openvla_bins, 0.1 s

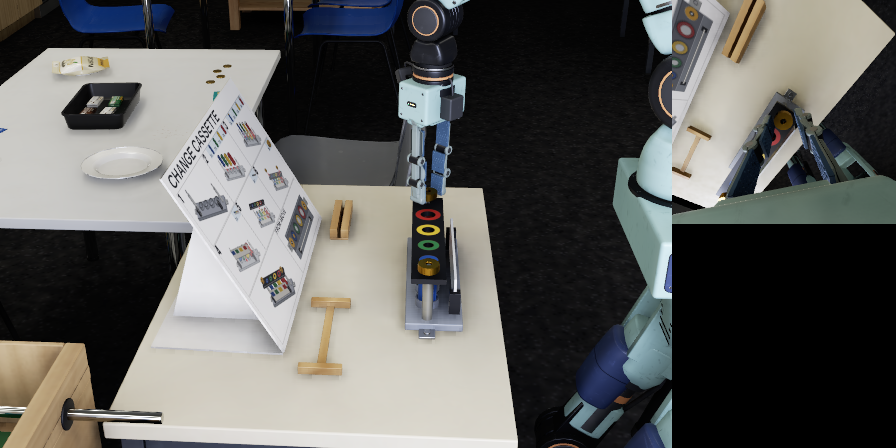R 152 -63 1513, 1 89 45, 72 -32 62, 37. Base. Camera 1548, -2 -89 -45

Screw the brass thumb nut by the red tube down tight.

128 128 128 128 128 128 38 128 128 128
